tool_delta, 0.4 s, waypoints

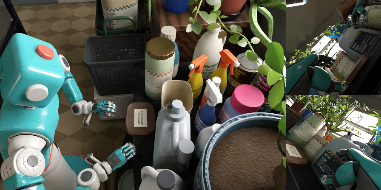R -59 753 341, 49 64 59, 59 -74 31, 41, tips 10 5 82, 14 56 82, 2 56 82, -8 56 80, -18 58 72. L -129 812 536, 93 31 -18, -28 94 17, 47, tips 9 -2 82, 14 -60 83, 2 -59 83, -8 -60 80, -18 -60 72. Camera 1394, 0 79 61, 100 0 0

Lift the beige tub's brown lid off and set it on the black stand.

R500500500500500500499t500500499i500500500m500500500r500500500 L499482484489501500501t500500500i500500500m500500500r500499500l500499500
